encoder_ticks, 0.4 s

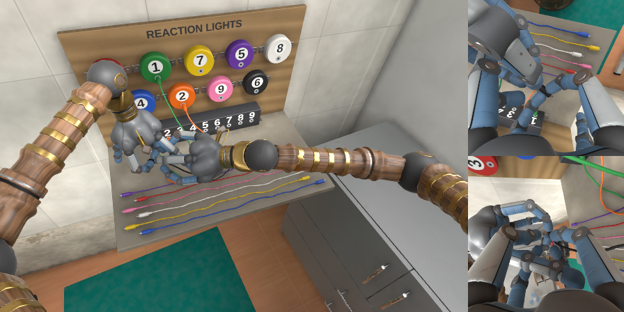R joints 35 58 -93 111 28 -34 -102, 706 172 193, 51 79 -34, -73 18 -66, 30, tips 0 -26 179, 24 0 178, 0 24 178, -24 0 178. L joints 43 72 -77 87 83 -99 9, 731 208 160, -11 -17 -98, -84 55 0, 7, tips 0 13 162, 122 0 175, 0 -13 162, -121 0 175. Torso joints 394. Base. Camera 169 184 821, 60 -24 -77, -33 -94 4
2447,2709,986,3310,2365,1666,882,30,0,-26,179,24,0,178,0,24,178,-24,0,178,2535,2872,1172,3041,2995,918,2155,7,0,13,162,122,0,175,0,-13,162,-121,0,175,394,0,0,2048

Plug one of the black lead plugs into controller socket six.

2435,2684,987,3280,2351,1680,867,26,0,-24,179,23,0,179,0,23,179,-24,0,179,2535,2872,1172,3041,2996,918,2154,0,0,6,157,129,0,171,0,-2,154,-121,0,176,394,0,0,2048
